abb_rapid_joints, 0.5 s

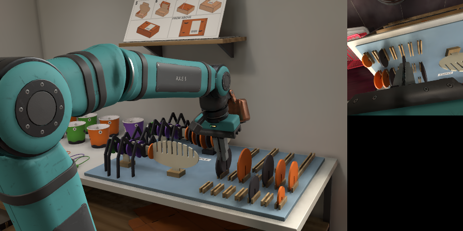R joints -2 -19 119 0 65 0, 518 13 134, 26 1 -96, -3 100 0, 4. Camera -346 -433 475, 80 56 -22, 56 -83 -6
MoveAbsJ [-1.7,-19.0,118.5,-0.1,65.1,-0.1], vmax, fine, tool0;
g_MoveTo 3.7;

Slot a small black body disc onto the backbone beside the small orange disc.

MoveAbsJ [-16.7,-15.2,109.6,-4.1,71.0,15.7], vmax, fine, tool0;
g_MoveTo 0.0;
